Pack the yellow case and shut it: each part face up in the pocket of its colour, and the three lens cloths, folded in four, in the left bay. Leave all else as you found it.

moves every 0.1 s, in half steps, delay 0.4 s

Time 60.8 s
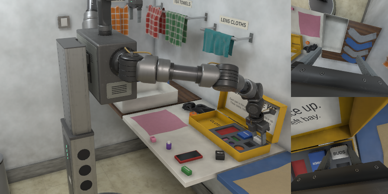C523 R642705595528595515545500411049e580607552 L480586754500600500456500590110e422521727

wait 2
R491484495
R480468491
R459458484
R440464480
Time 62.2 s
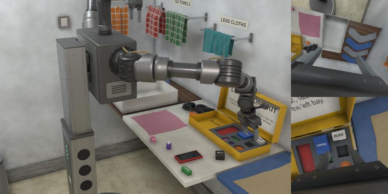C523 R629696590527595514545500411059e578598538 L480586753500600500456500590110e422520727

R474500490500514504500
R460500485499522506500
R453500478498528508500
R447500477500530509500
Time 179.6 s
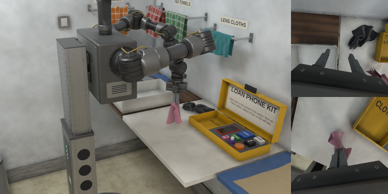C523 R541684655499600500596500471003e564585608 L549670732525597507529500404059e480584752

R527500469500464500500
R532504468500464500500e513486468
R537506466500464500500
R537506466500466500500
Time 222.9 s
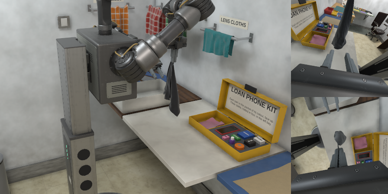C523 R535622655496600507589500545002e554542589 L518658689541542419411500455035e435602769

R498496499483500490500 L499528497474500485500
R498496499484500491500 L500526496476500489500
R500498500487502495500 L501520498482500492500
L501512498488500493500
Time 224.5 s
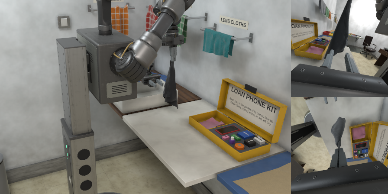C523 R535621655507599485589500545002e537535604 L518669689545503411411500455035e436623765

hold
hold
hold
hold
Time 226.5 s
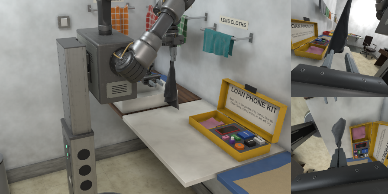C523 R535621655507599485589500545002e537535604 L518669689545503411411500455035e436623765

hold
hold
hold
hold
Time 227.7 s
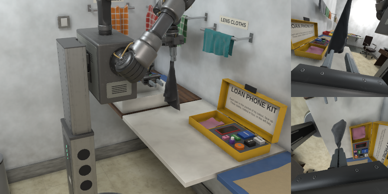C523 R535621655507599485589500545002e537535604 L518669689545503411411500455035e436623765

hold
R500500500498508499500e487490502
R501500498498518499500e480486503
R501498498497528501500
R501498498497536501500
R501498498497540501500
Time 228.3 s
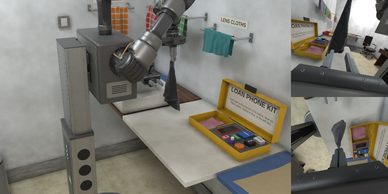C523 R535621655507599485589500545002e537535604 L518669689545503411411500455035e436623765

R501500498496540500500
R499498497496540500500e499502506
R498500499496538500500e494498503
R498498499498538499500
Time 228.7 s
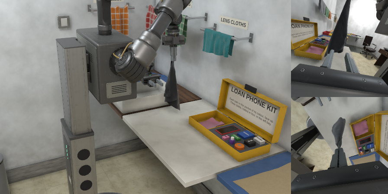C523 R535621655504598481597501525002e535534605 L518669689545503411411500455035e436623765

R501498498498538499500
R501498498497540501500e505504498
R501500498496540500500e500500500
R500498500496538500500
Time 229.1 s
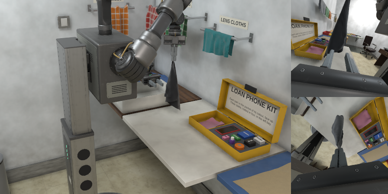C523 R535621655498598478600501498002e535535607 L518669689545503411411500455035e436623765

R500498500496538503500
R501498498495538504500
R502498497495540504500e513506493
R501500498494540506500e509502492
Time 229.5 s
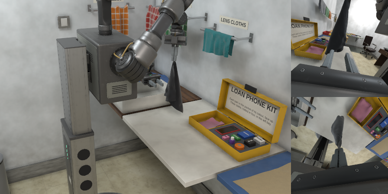C523 R535621654492597478595501470002e536536606 L518669689545503411411500455035e436623765

R499498497494538506500
R498498499494538506500
R500498500494538506500
R501498498496538507500e527514485
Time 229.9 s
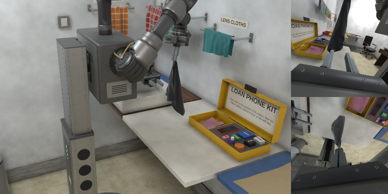C523 R535621654484596478584502445002e539538606 L518669689545503411411500455035e436623765

R501498498496538507500e523508479
R499498497494540506500
R499498497494538506500
R500498500494538506500
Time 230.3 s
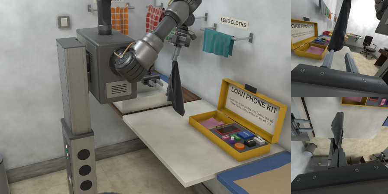C523 R535620654474594480566502425002e543540604 L518669689545503411411500455035e436623765

R500498500494538506500
R500498500496538507500
R499496497501538507500
R501496498502540508500
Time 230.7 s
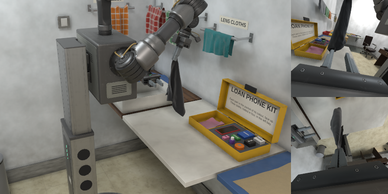C523 R535620654465592485543502410002e548543600 L518669689545503411411500455035e436623765

R501496498502538508500
R500498500501538510500
R499496502501538510500
R499496502501540510500
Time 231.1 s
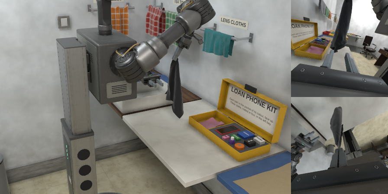C523 R535619654458590494517501401002e556548594 L518669689545503411411500455035e436623765

R500496500502540508500
R501498498502538508500
R501496498501538510500
R501496498501538510500
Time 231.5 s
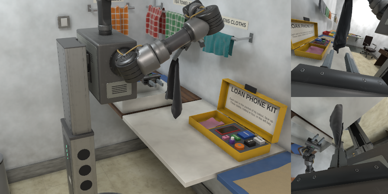C523 R535619654452587507489502401002e565556585 L518669689545503411411500455035e436623765

R501496498501538510500
R500498500501530507500e512518466
R500498500500520504500
R500498500501510503500
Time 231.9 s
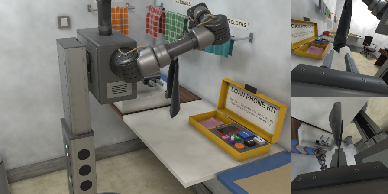C523 R535618654451584522463502407002e571564576 L518669688545503411411500455035e436623765

hold
R500500500500502500500
hold
hold
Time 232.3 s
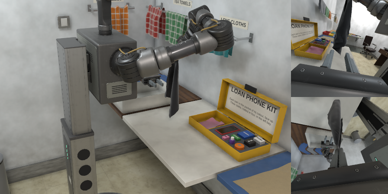C523 R536618654452582531446500416002e574568569 L518669688545503411411500455035e436623765

hold
hold
hold
hold
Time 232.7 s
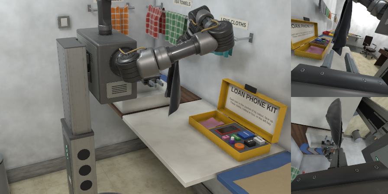C523 R536618654452582532445500417002e574569568 L518669689545503411411500455035e436623765

hold
hold
hold
hold
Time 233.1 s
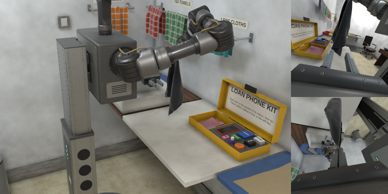C523 R536618654452582532445500416002e574569568 L518669689545503411411500455035e436623765

hold
hold
hold
hold
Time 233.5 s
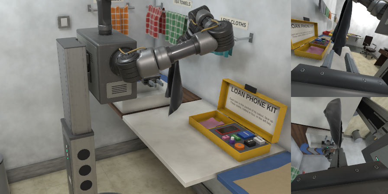C523 R536618654452582532445500416002e574569568 L518669689545503411411500455035e436623765

hold
hold
hold
hold
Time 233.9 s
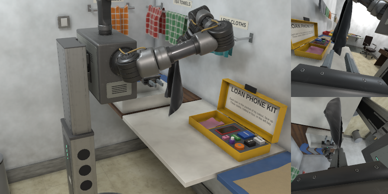C523 R536618654452582532445500416002e574569568 L518669689545503411411500455035e436623765

hold
hold
hold
R503498502500508500500 L501498498500496500505
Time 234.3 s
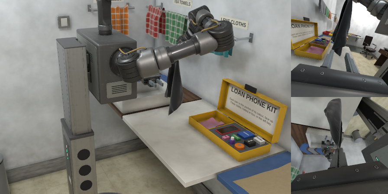C523 R536618654452582532445500416002e574569568 L518669689545503411411500455035e436623765

R506498501498516499500 L502498497500492500500
R508498502498524499500 L503496495500488500500
R510498503499530497500 L503496495500486500500
R511498504499534497500 L501494494500486500500
R514498503498534499500 L501496494500484500500
R514498503500534500500 L504496493500484500500
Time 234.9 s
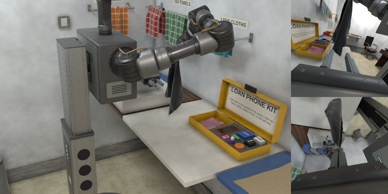C523 R536617654454582534441500420002e575569567 L519669688547503412412500453040e436623765

R513498505500534500500 L504496493500484500500
R513498505498534499500 L504496493500486500500
R514496503498536499500 L502494492500484500500
R514496503498536499500 L502496492500484500500
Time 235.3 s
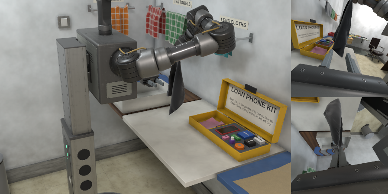C523 R539617655464583542424500435002e575570564 L519668687556503417417500444040e432624765

R514496503498534499500 L502496492500484500500
R514498503498534499500 L505494491500484500500
R514498503498534499500 L506494490500484500500
R514498503497534498500 L506496490500484500500
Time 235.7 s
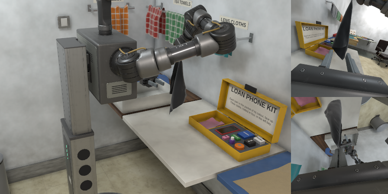C523 R542617656475583549411500455002e575570563 L520667686565503424424500435040e430625765

R515498502496534500500 L504496489500484500500
R515498502497536501500e489474512 L504496489500482500500
R515496502498534499500e488472514 L504496489500482500500
R515498502498534499500e482464515 L505494487500484500500
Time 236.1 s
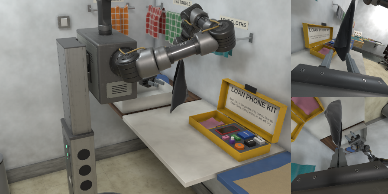C523 R544616657488584553402500478002e574567563 L521666684573503432432500427040e429628764

R514498503497534501500e478458515 L507494488500484500500
R514498503497534501500e477458517 L506494490500484500500
R515496502497534498500e478460519 L503496490500484500500
R513498501498528499500e480464516 L503498490500486500500
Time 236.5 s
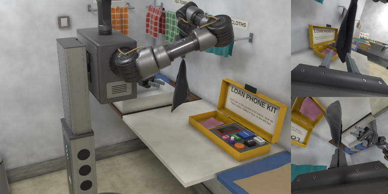C523 R548616657501585552400500502002e572563566 L522665682581503441441500419040e429631763

R509498500498520499500e483472509 L502498492500490500500
Re490484506
hold
hold
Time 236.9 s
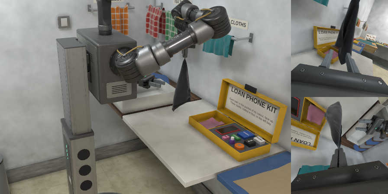C523 R551615658514586549403500526002e568555569 L523664680587504450450500413040e430636761

hold
hold
hold
hold
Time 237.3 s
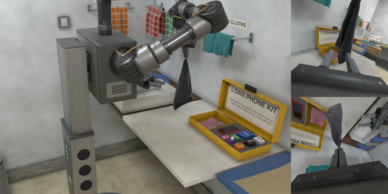C523 R552615658518586547406501535002e566551571 L523664679589504454454500411040e431639760

hold
hold
hold
hold
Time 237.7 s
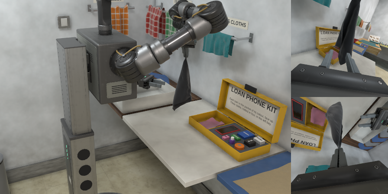C523 R552615658518587547406501534002e566551571 L523664679589504454454500411040e431639760

hold
hold
hold
hold
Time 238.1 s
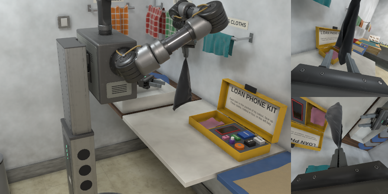C523 R552615658518587547406501534002e566551571 L523664679589504454454500411040e431639760

hold
hold
hold
hold
